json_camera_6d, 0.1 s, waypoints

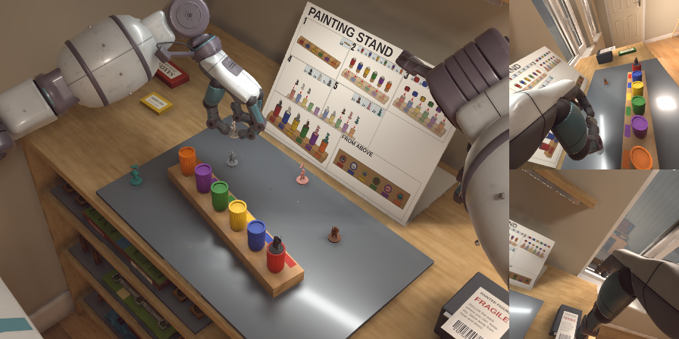R 324 -7 863, 9 65 75, 82 -48 32, 119, tips 21 -14 152, 30 130 154, 6 130 155. L -39 -69 1335, -4 84 55, -94 -22 27, 8, tips 24 -37 133, 26 -77 135, 9 -55 87. Camera 997, 0 -72 -70
{"right": {"position": [0.324, -0.007, 0.863], "rotation": [-0.564, -0.591, 0.577, 0.821, -0.476, 0.316], "gripper": 0.119, "thumb": [0.021, -0.014, 0.152], "index": [0.030, 0.130, 0.154], "middle": [0.006, 0.130, 0.155]}, "left": {"position": [-0.039, -0.069, 1.335], "rotation": [-0.346, 0.503, -0.792, -0.938, -0.218, 0.271], "gripper": 0.008, "thumb": [0.024, -0.037, 0.133], "index": [0.026, -0.077, 0.135], "middle": [0.009, -0.055, 0.087]}}

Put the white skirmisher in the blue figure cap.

{"right": {"position": [0.324, -0.007, 0.863], "rotation": [-0.571, -0.588, 0.572, 0.816, -0.480, 0.321], "gripper": 0.119, "thumb": [0.021, -0.014, 0.152], "index": [0.030, 0.130, 0.154], "middle": [0.006, 0.130, 0.155]}, "left": {"position": [-0.030, -0.044, 1.298], "rotation": [-0.723, 0.309, -0.618, -0.678, -0.489, 0.549], "gripper": 0.006, "thumb": [0.024, -0.039, 0.132], "index": [0.027, -0.076, 0.135], "middle": [0.009, -0.054, 0.087]}}
